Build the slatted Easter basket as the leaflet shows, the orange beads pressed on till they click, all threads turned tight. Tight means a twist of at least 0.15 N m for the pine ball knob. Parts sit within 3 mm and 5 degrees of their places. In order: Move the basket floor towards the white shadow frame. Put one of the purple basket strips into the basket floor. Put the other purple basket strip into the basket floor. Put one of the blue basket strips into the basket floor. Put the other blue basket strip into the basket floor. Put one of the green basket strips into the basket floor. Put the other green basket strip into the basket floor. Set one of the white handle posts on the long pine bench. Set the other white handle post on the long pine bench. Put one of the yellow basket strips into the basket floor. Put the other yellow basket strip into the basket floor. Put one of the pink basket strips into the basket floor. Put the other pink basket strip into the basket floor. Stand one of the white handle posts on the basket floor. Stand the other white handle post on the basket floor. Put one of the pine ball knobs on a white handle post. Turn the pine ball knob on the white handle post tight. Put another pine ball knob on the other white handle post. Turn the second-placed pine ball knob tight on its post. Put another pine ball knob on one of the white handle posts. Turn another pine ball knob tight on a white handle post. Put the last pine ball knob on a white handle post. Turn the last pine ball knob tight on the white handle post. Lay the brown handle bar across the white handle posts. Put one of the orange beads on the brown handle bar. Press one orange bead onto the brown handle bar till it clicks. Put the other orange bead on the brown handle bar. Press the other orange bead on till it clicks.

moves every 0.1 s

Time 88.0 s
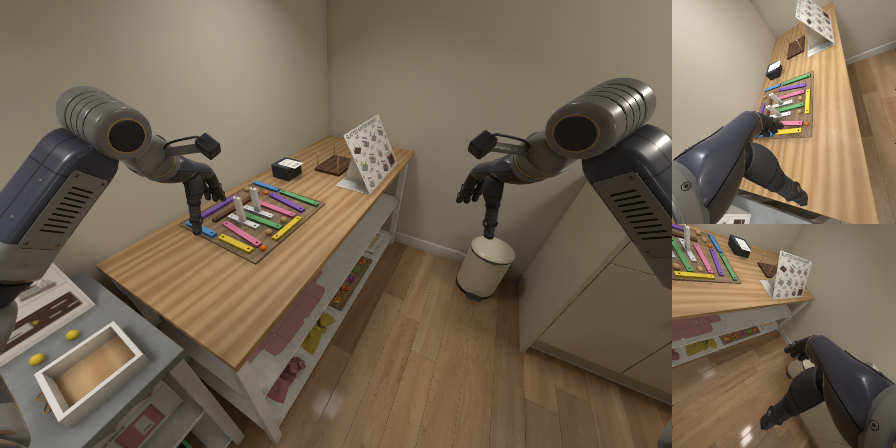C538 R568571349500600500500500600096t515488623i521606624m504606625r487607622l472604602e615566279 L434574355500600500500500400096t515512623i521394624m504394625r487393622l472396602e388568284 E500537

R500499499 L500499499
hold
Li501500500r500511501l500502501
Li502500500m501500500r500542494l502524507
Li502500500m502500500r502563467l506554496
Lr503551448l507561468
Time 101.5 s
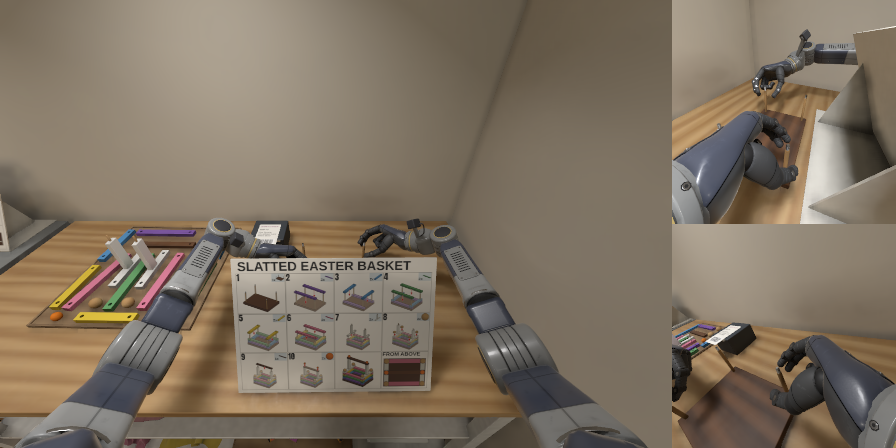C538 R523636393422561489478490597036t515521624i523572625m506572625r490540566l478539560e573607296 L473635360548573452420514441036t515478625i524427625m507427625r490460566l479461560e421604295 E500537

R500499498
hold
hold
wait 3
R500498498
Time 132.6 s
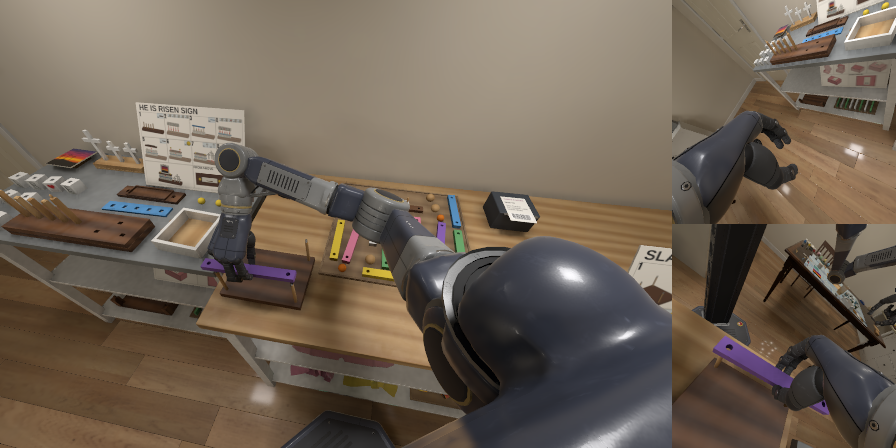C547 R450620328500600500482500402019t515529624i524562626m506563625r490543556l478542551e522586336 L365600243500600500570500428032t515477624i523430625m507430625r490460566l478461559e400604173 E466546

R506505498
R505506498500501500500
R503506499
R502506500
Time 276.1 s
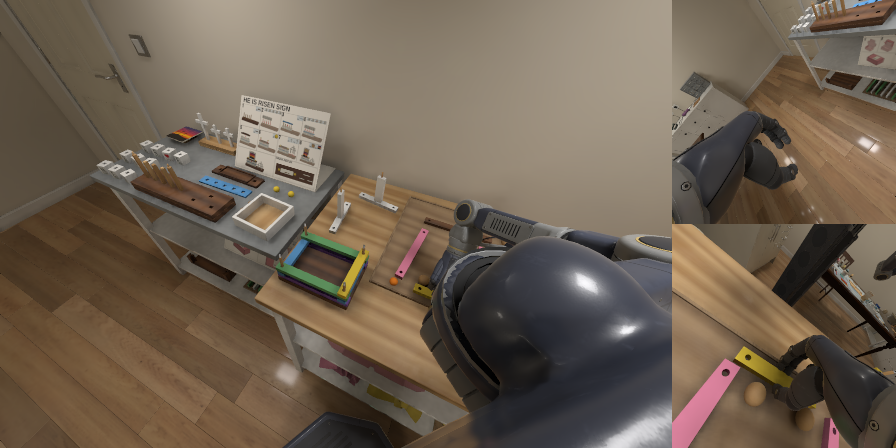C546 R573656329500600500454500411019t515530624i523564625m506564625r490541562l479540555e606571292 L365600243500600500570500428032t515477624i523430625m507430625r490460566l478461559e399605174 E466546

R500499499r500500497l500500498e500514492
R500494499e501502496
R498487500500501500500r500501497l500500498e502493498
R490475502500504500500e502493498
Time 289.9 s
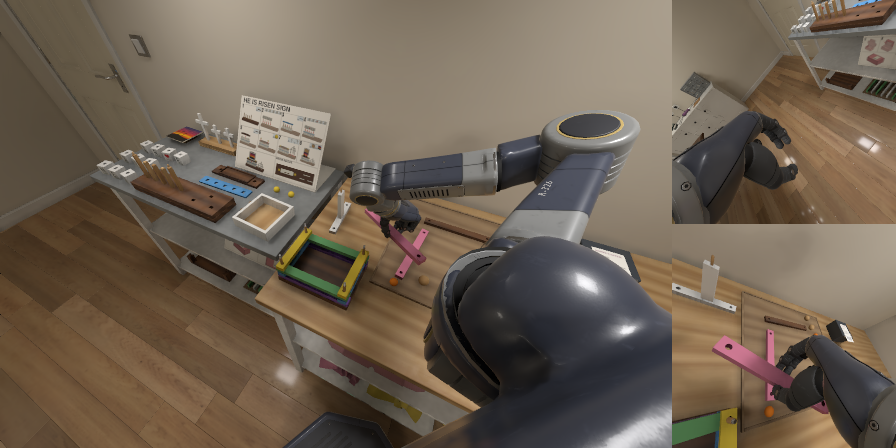C547 R534624361501600500584500555019t514529624i524562625m507563625r490542556l478542551e581546326 L365600243500600500570500428032t515477624i523430625m507430625r490460566l478461559e400605173 E466546

R440502510500474501500e465505524
R442502510501475501500e465508521
R444501509501476500500e469511518
R452503507500479500500e472512514
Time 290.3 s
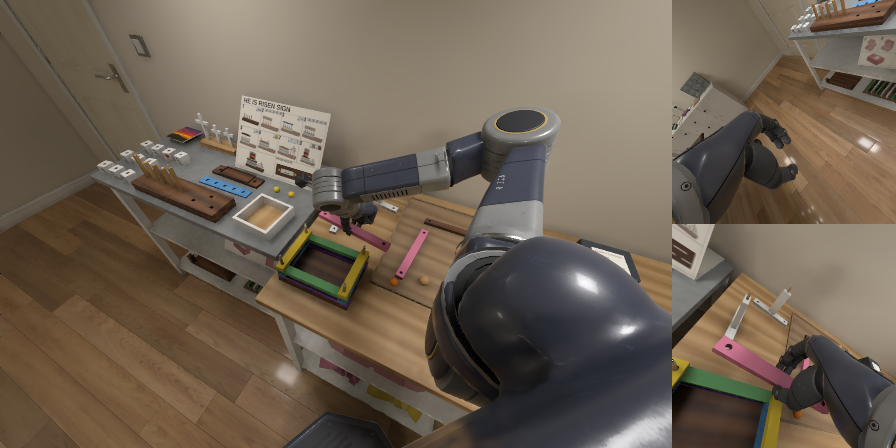C547 R508625366501600500557500582019t514529624i524562625m507563625r490542556l478542551e566549335 L365600243500600500570500428032t515477624i523430625m507430625r490460566l478461559e400605173 E466546

R466506505500485501500e479509509
R481507503500491501500e488506505
R494506501e496503502
R500504499
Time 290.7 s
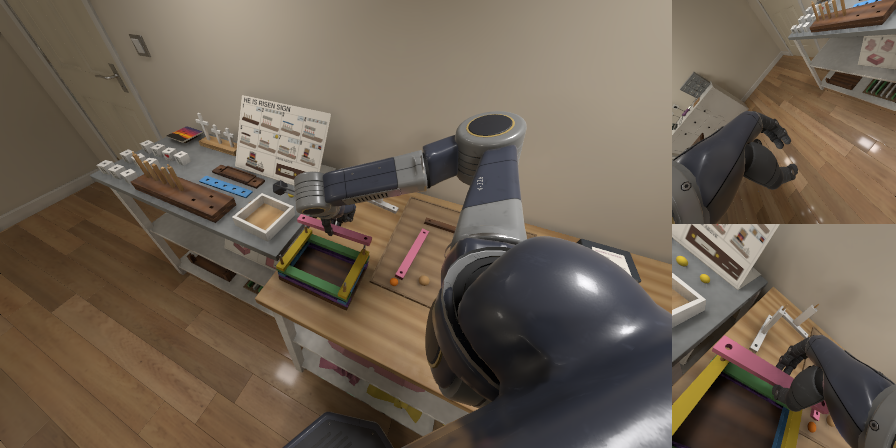C547 R498627367501600499544500590019t514529624i524562625m507563625r490542556l478542551e560551338 L365600243500600500570500428032t515477624i523430625m507430625r490460566l478461559e400605173 E466546

R501502499501500501500
hold
hold
hold
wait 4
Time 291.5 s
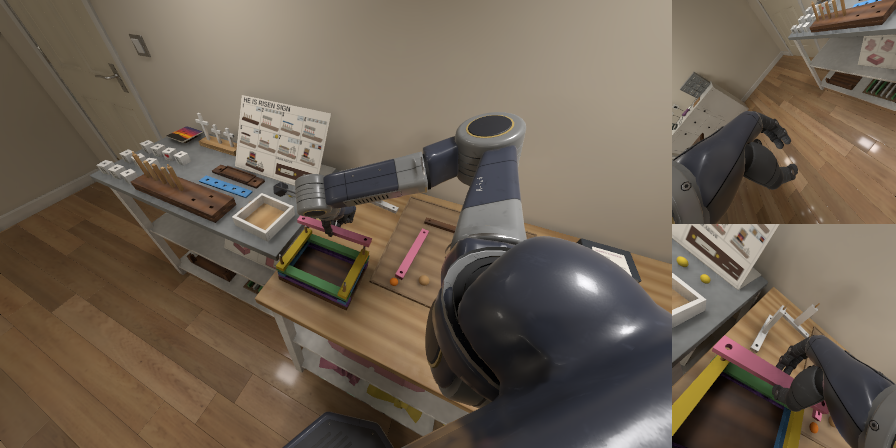C547 R498628367500600500544500590019t514529624i524562625m507563625r490542556l478542551e560552338 L365600243500600500570500428032t515477624i523430625m507430625r490460566l478461559e400605173 E466546

R502502500500501500500
R502505500499502500500
R502507500499502500500
R502508500
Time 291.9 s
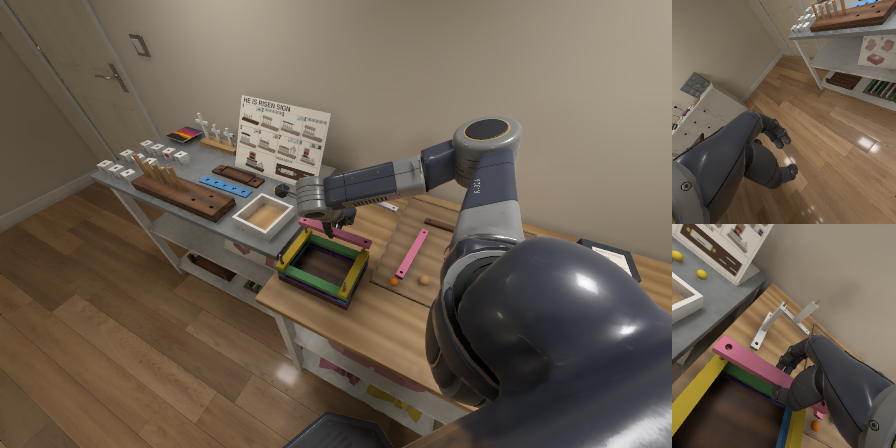C547 R498631367500600499546501589019t514529624i524562625m507563625r490542556l478542551e560553338 L365600243500600500570500428032t515477624i523430625m507430625r490460566l478461559e400605173 E466546

R501506500
R500504500
hold
R501500499
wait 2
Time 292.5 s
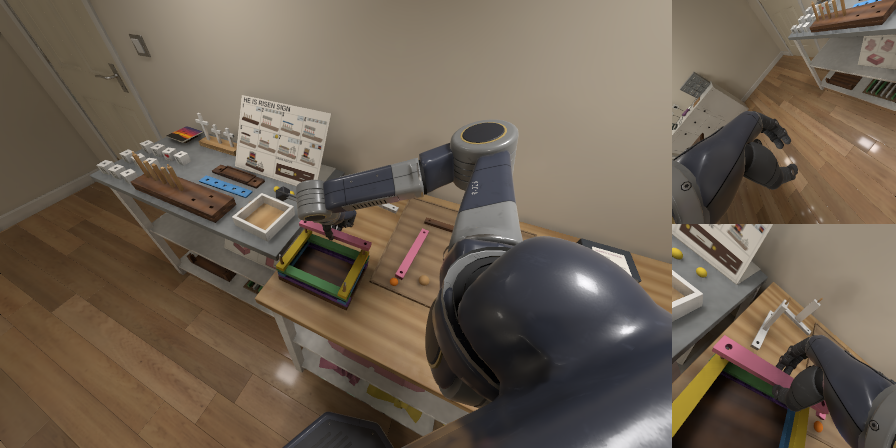C547 R498633368500600499546501589019t514529624i524562625m507563625r490542556l478542551e560555339 L365600243500600500570500428032t515477624i523430625m507430625r490460566l478461559e400605173 E466546

hold
R501501499t504528489i498486495m499487494r500501500
R500504499t505530488i498485495m499486494
R500509499
R501513500
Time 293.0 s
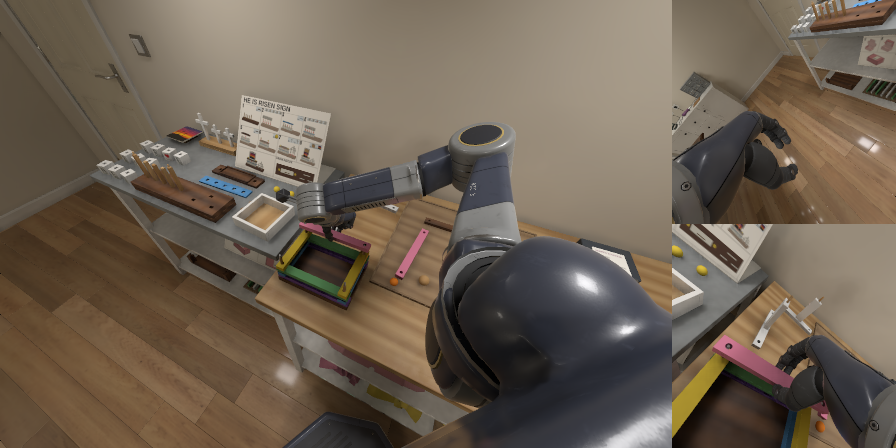C547 R498635367500600499546501589018t515530624i524563625m507563625r490543556l478542551e559556339 L365600243500600500570500428032t515477624i523430625m507430625r490460566l478461559e400605173 E466546

R501514500e495506502
R501512499 Le500499500
R501508499
R501504499
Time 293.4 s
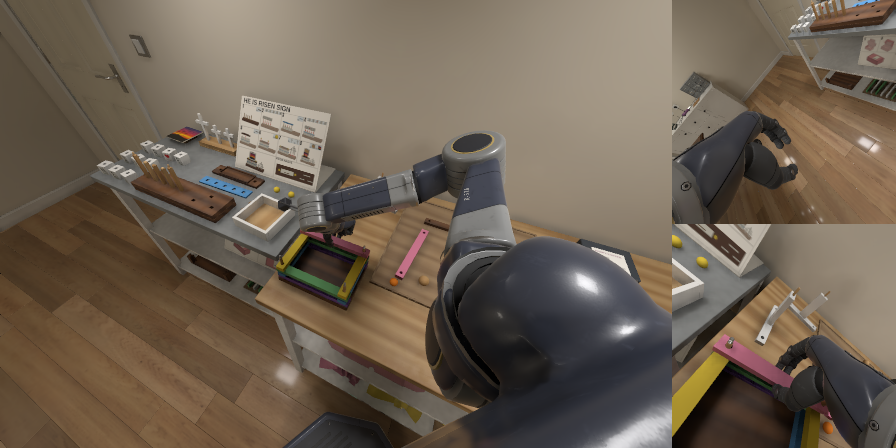C547 R498640367500600499546501589018t515530624i524563625m507563625r490543556l478542551e558559339 L365600243500600500570500428032t515477624i523430625m507430625r490460566l478461559e400605173 E466546

hold
hold
Rt503522492i498488496m499489495
Rt501508498i499496499m499496499
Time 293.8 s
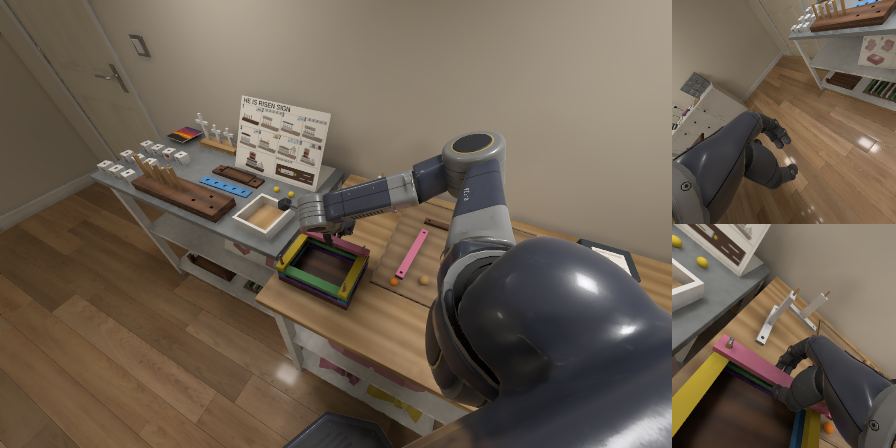C547 R498641368500600499546501589019t515529624i524563625m507563625r490543556l478542551e558560339 L365600243500600500570500428032t515477624i523430625m507430625r490460566l478461559e400605173 E466546

Rt500499500i500501500m500501500
Rt500498500i500502500m500502500
Rt500497500i500503500m500503500
Rt500497500i500504500m500504500
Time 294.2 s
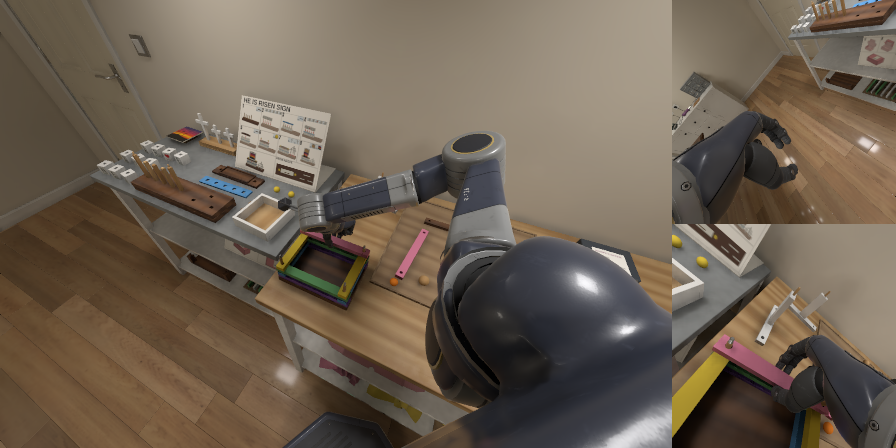C547 R498641368500600499546501589025t515526624i524565626m507566625r490543556l478542551e558560339 L365600243500600500570500428032t515477624i523430625m507430625r490460566l478461559e400605173 E466546

Rt500496500i500506500m500505500r500498503l500498504
Ri500504500r500497504l500499503
Rt500499500i499502500r500498506l501498506
Rl501500503
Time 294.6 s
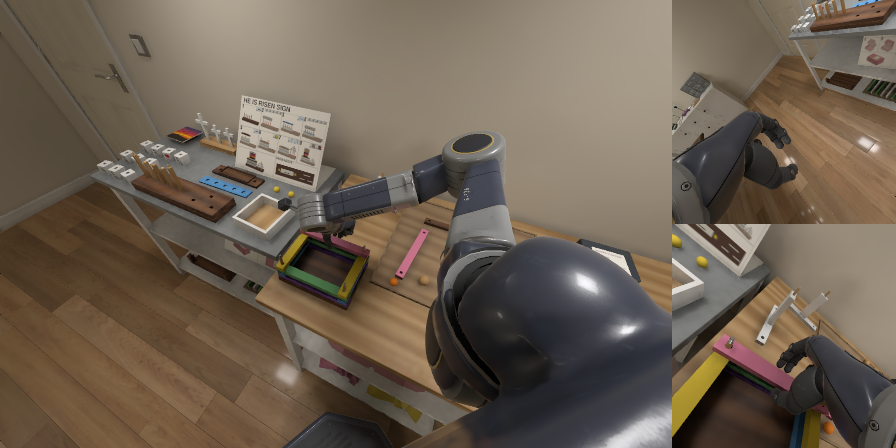C547 R498641368500600499546501589032t515523624i524570626m507570625r490540561l478540556e558560339 L365600243500600500570500428032t515477624i523430625m507430625r490460566l478461559e400605173 E466546

Rm499500500l500500503
Rr500500502l500500502
Rr500500502
R501495499r500500502
R501489499500501500500r500500502l501500501
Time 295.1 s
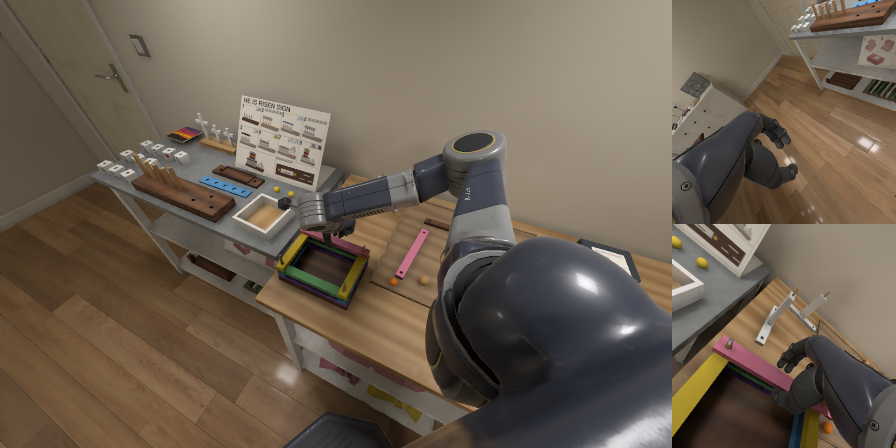C547 R498639367500600499546501589032t515524624i524570626m506570625r490540565l478539558e559559339 L365600243500600500570500428032t515477624i523430625m507430625r490460566l478461559e400605173 E466546

R503481500500503500500e503488499
R507476500500505500500e504484498
R519479500500514500500e507489497
R531485500500523500500e513494495
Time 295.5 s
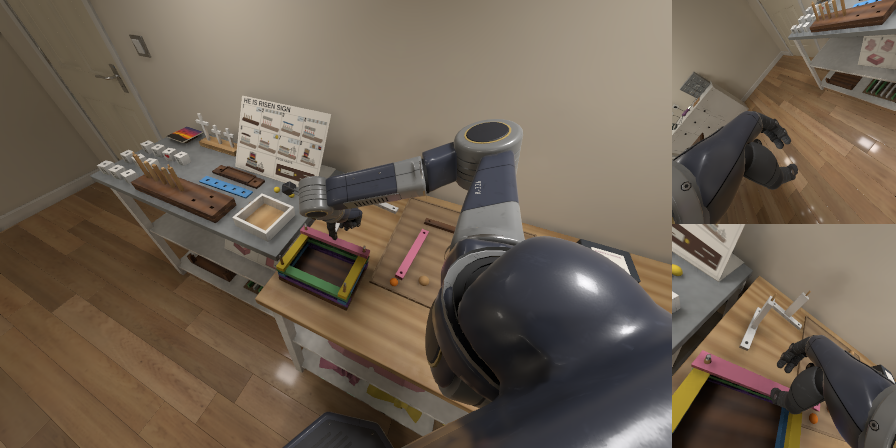C546 R504631368500600499559501580032t515524624i523570626m506570625r490540566l479540559e561554338 L365600243500600500570500428032t515477624i523430625m507430625r490460566l478461559e400605173 E466546

R543491501500532500500e516500494
R551495501500538500500e518505493
R553497501500540500500e519505492
R554499501500541500500e518498491
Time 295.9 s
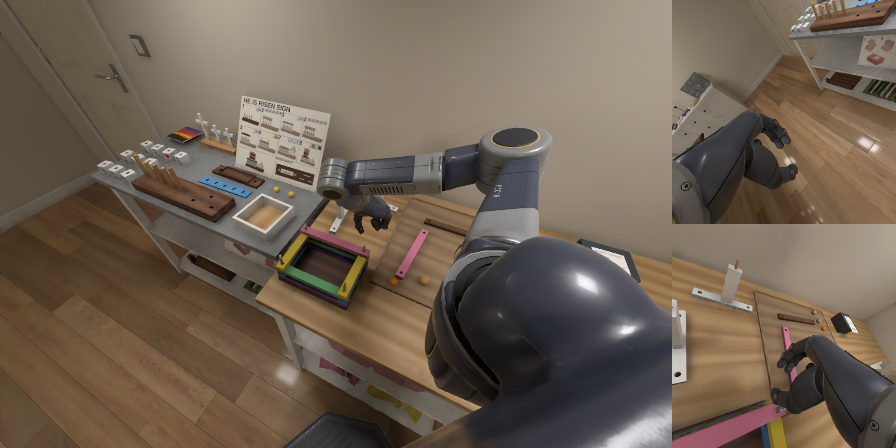C547 R526628368499600500594501535032t515524624i523570626m506570625r490540566l479540559e569555335 L365600243500600500570500428032t515477624i523430625m507430625r490460566l478461559e400605173 E466546

R554500501500541499500e516494491
R552504501499540499500e513493492
R548512501499537500500e511497493
R545520501500534500500e511509494
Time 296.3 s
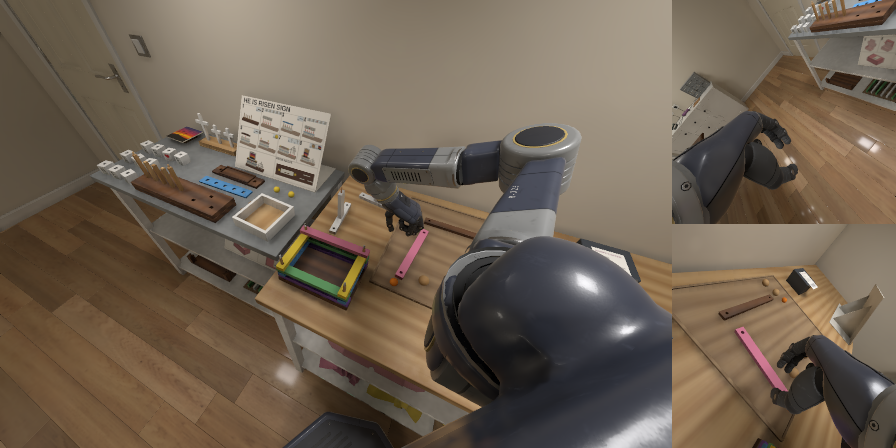C547 R548632369499600500597501477032t515524624i523570626m506570625r490540566l479540559e576552331 L365600243500600500570500428032t515477624i523430625m507430625r490460566l478461559e400605173 E466546

R539530500500529499500e509522496
R532535500500524499500e505525499
R523532500500517500500
R514524500500510500500
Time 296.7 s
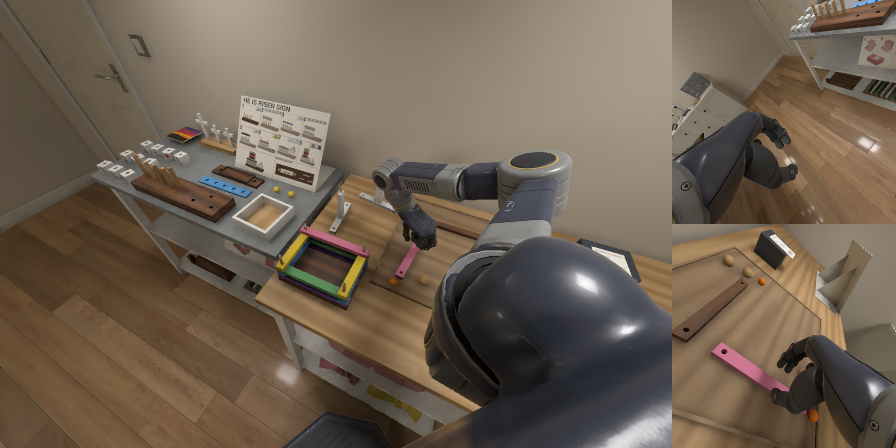C547 R560646369499600499585500447032t515524624i523570626m506570625r490540566l479540559e579562329 L365600243500600500570500428032t515477624i523430625m507430625r490460566l478461559e400605173 E466546

R506515499501505500500
R502507499
R501502499
hold
hold
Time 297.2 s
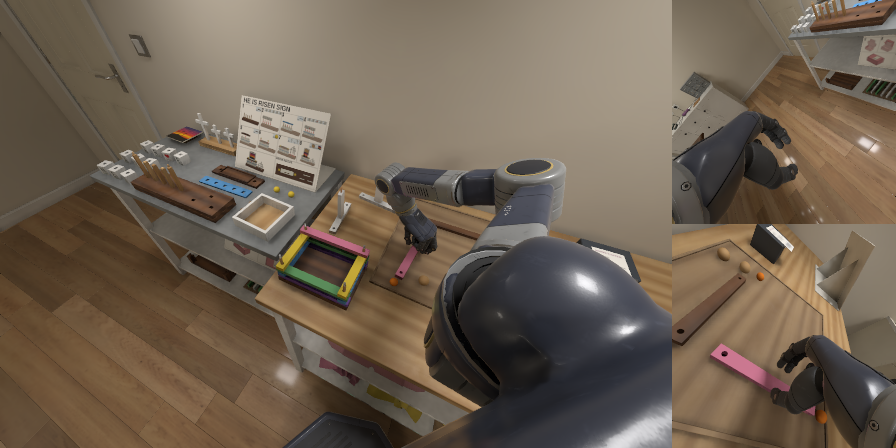C547 R561649370500600500583500444032t515524624i523570626m506570625r490540566l479540559e579565329 L365600243500600500570500428032t515477624i523430625m507430625r490460566l478461559e400605173 E466546

hold
hold
R500504499
R499508500
R499512500
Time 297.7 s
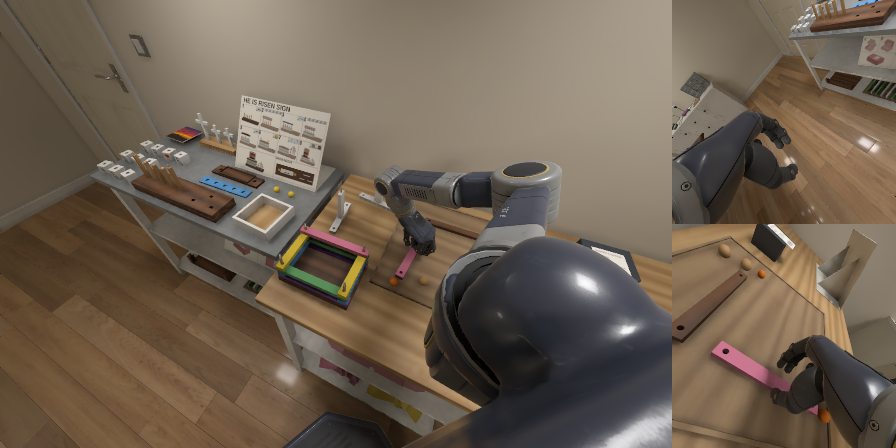C547 R561652370499600500583500444032t515524624i523570626m506570625r490540566l479540559e578567329 L365600243500600500570500428032t515477624i523430625m507430625r490460566l478461559e400605173 E466546

R500513500500499499500
R500511499
R500508499
R500506499
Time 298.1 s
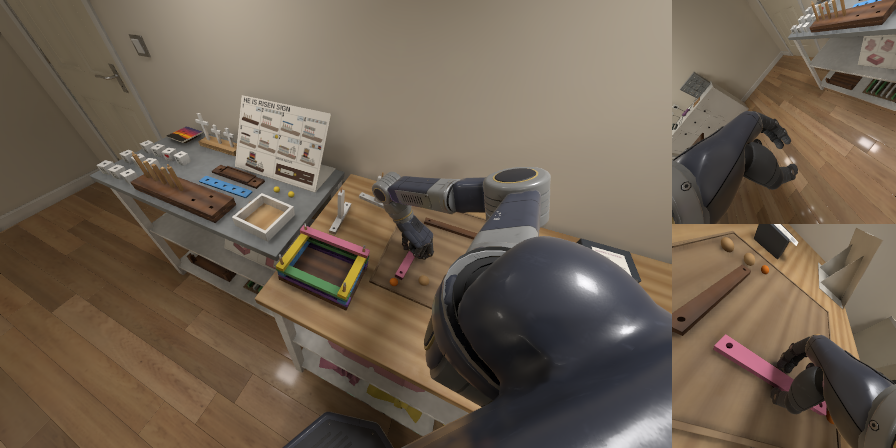C547 R561657370500600500584499445032t515524624i523570626m506570625r490540566l479540559e577570330 L365600243500600500570500428032t515477624i523430625m507430625r490460566l478461559e400605173 E466546

R500504499
hold
hold
Rt500503500i500495500m500496500
Rt500504500i500494500m500495500
